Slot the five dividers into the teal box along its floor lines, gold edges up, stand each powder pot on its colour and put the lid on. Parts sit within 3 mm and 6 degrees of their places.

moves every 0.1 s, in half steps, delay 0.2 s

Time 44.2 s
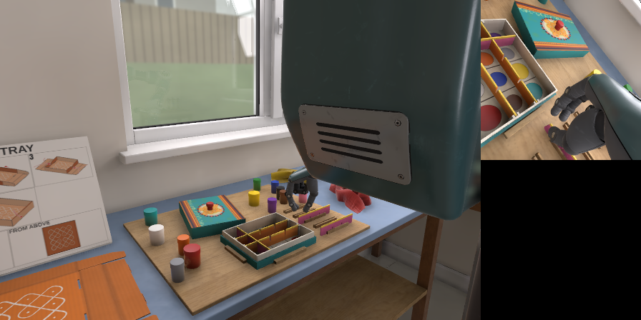C516 R541590451497600498414499551014t515532624i524561626m507561626r490540566l479539560e634503419

R528506523500530498500
R511506507
hold
hold
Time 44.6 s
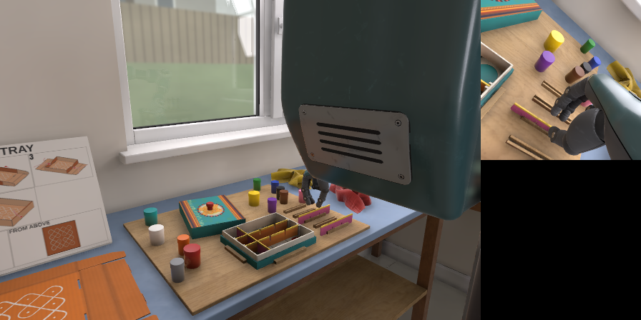C516 R551590460499600500437500578014t515532624i524561626m507561626r490540566l479539560e636501417

hold
hold
R500504498502502498500
R500512500502504498500
R500526498
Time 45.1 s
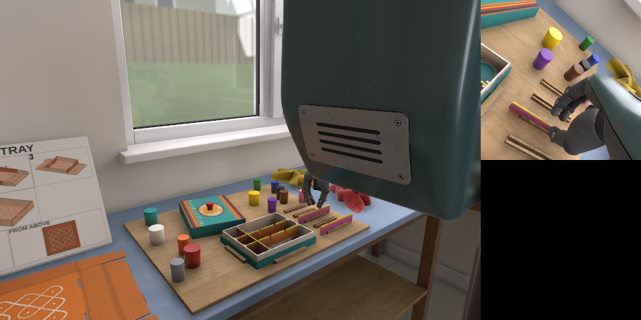C516 R551591460499600499439500579014t515532624i524561626m507561626r490540566l479539560e636501417

R500534498
R500528498
R498514498
hold
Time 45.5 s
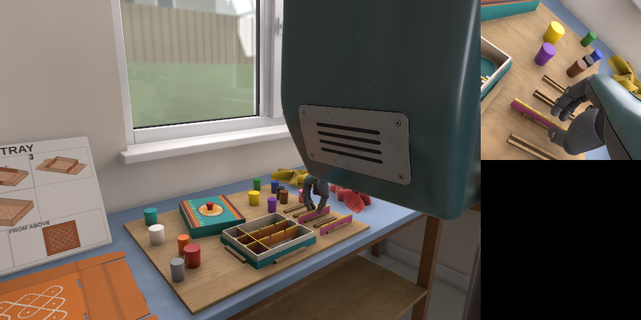C516 R552596461500600500440500580014t515532624i524561626m507561626r490540566l479539560e634505418

hold
hold
Rt500504500i500495500m500494499
hold
Rt500504501i500494500m500494500
